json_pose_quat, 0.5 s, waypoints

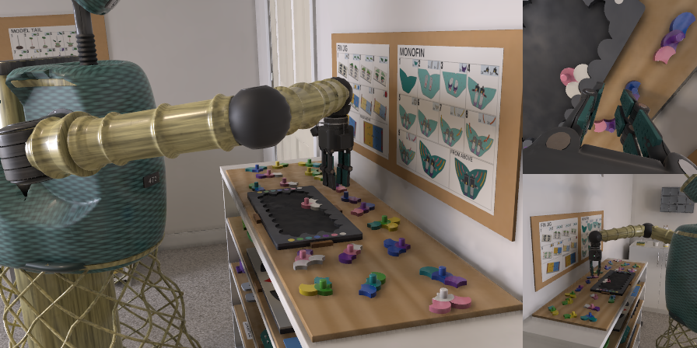R 568 317 83, -1 -1 -100, 64 76 -2, 30. Base. Camera 1007 -1021 479, -43 87 -26, 90 43 -5
{"arm": {"position": [0.568, 0.317, 0.083], "rotation": [0.004, -0.343, -0.939, 0.007], "gripper": 0.030}, "base": [0.000, 0.000, 0.000]}

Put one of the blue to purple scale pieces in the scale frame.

{"arm": {"position": [0.592, 0.353, 0.065], "rotation": [0.002, -0.350, -0.937, 0.002]}}
